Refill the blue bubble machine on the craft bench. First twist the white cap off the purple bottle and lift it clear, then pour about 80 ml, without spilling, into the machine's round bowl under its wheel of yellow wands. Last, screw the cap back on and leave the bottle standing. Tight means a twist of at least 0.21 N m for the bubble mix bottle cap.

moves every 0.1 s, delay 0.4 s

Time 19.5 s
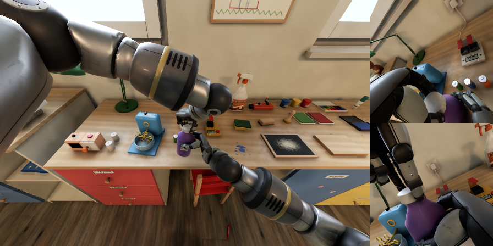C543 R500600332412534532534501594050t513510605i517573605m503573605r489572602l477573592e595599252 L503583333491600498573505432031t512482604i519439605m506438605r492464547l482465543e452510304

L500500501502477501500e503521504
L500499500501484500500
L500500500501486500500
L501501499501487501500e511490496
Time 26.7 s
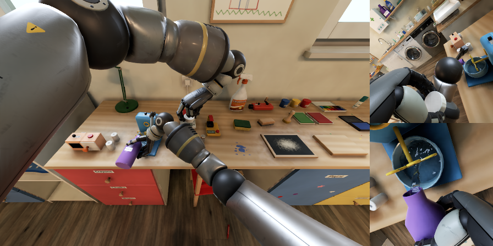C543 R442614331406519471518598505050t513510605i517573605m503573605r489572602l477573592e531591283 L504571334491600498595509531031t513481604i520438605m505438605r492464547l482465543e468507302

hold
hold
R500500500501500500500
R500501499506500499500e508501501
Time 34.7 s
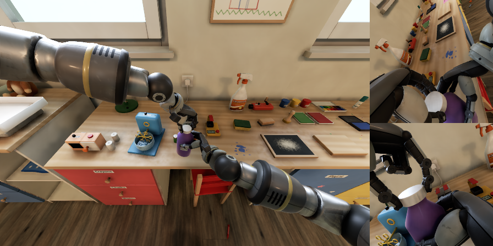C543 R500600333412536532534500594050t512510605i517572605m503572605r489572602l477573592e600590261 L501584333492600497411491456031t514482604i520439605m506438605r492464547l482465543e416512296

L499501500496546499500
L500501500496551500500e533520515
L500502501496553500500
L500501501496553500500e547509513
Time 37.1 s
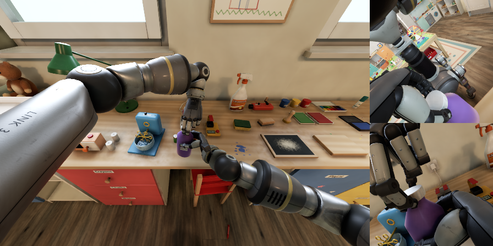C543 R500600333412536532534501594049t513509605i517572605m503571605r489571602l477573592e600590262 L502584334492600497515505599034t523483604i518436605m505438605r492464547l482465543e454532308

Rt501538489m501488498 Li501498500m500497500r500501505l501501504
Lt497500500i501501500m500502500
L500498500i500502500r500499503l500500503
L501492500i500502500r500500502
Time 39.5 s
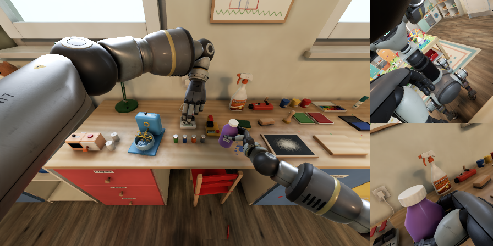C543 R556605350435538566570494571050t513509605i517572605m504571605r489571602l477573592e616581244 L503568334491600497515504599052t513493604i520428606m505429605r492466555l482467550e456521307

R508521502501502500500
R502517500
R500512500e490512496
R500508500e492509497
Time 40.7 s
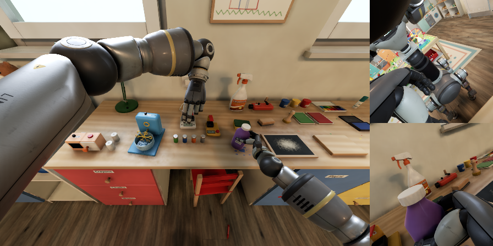C543 R571618355444539573577492563050t514509605i517572605m504571605r489571602l477573592e609592237 L503568334491600497515504599052t513493604i520428606m505429605r492466555l482467550e456521307

Rt500499500i500501500m500501500r500501500
Rl500501500
Rt500501500i500501500m500501500r500501500l500502499
Rt500501500m500501500r500501500
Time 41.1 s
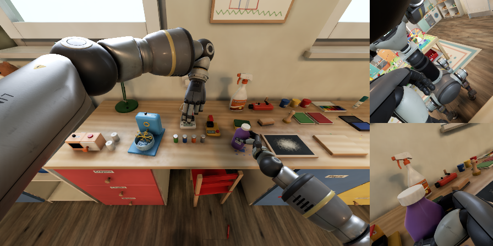C543 R571618355444539573577492563051t514508605i517572605m503572606r489571602l477573592e609592237 L503568334491600497515504599052t513493604i520428606m505429605r492466555l482467550e456521307

Rt500499500i500502500m500503500r500504500l500504499
Rt499496499i500506500m500507500r500508500l499508497
Rt499492499i501511499m500511499r500510500l500508497
Rt499490499i501509500r500510500l500510496
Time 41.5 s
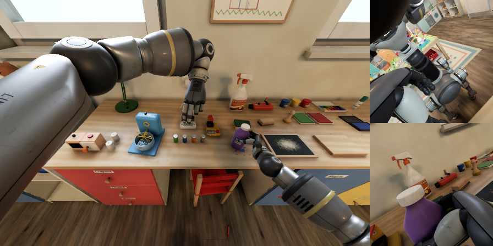C543 R571618355444539573577492563057t514505605i517575605m503574606r489573602l477573592e609592237 L503568334491600497515504599052t513493604i520428606m505429605r492466555l482467550e456521307

Rt499495500m500504500r500505500l499508496
Ri500500501r500501500
R501499499t500499501i500501500m500501501r500501500l499504498
R505497493t500495500i500503499m500505500r500505500l500504498
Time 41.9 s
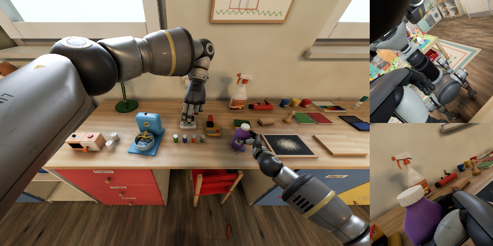C543 R571618355444539573577492563075t513497604i518586605m503584605r489584603l477581589e609592237 L503568334491600497515504599052t513493604i520428606m505429605r492466555l482467550e456521307

R510493487t500494499
R514490481l500502499e510491479
R518488476e511489474
R519487474e512486472
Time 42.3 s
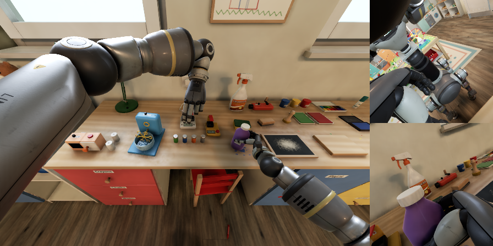C543 R572617354444539573577492563081t513493604i518588605m503587606r489587603l476586587e610591236 L503568334491600497515504599052t513493604i520428606m505429605r492466555l482467550e456521307

R518487476e510487472
R516488479e508488476
R513490482
R510493487
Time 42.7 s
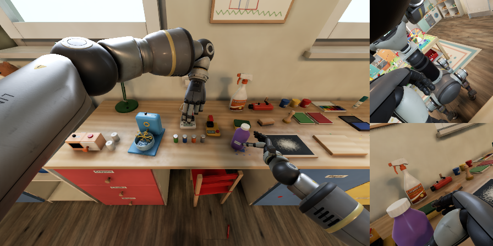C543 R579612344444539573577492563081t513489603i518589604m503590605r489590603l476588586e615586226 L503568334491600497515504599052t513493604i520428606m505429605r492466555l482467550e456521307

R507495491
R503498495
hold
hold
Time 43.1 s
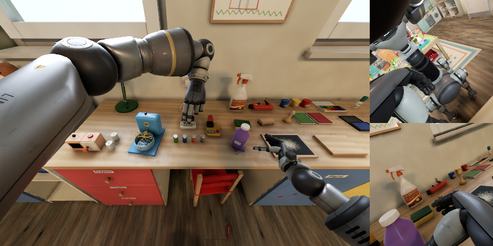C543 R586608336444539573577492563081t513489603i518589604m503590605r489590603l476588586e619580217 L503568334491600497515504599052t513493604i520428606m505429605r492466555l482467550e456521307

hold
hold
hold
hold
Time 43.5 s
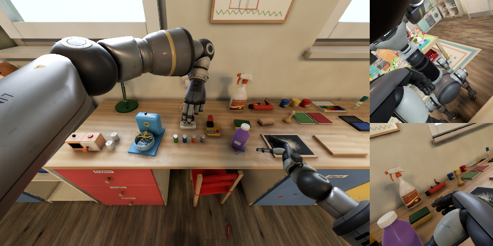C543 R586607335444539573577492563081t513489603i518589604m503590605r489590603l476588586e619579215 L503568334491600497515504599052t513493604i520428606m505429605r492466555l482467550e456521307

hold
hold
hold
hold
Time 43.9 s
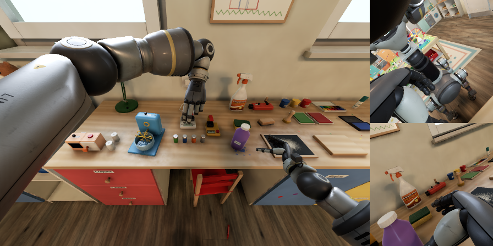C543 R586607335444539573577492563081t513489603i518589604m503590605r489590603l476588586e619580215 L503568334491600497515504599052t513493604i520428606m505429605r492466555l482467550e456521307

hold
hold
hold
hold
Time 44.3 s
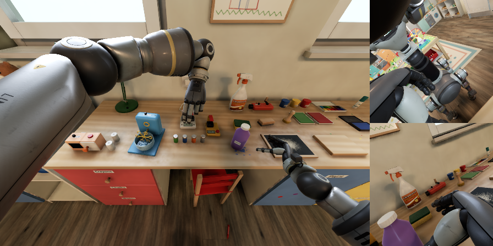C543 R586607335444539573577492563081t513489603i518589604m503590605r489590603l476588586e619580215 L503568334491600497515504599052t513493604i520428606m505429605r492466555l482467550e456521307

hold
hold
hold
hold
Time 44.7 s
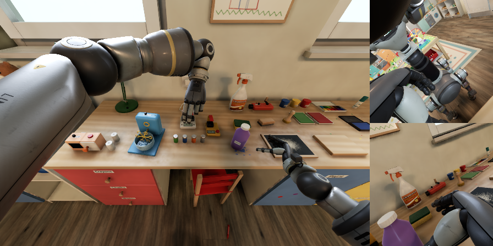C543 R586607335444539573577492563081t513489603i518589604m503590605r489590603l476588586e619580215 L503568334491600497515504599052t513493604i520428606m505429605r492466555l482467550e456521307

done
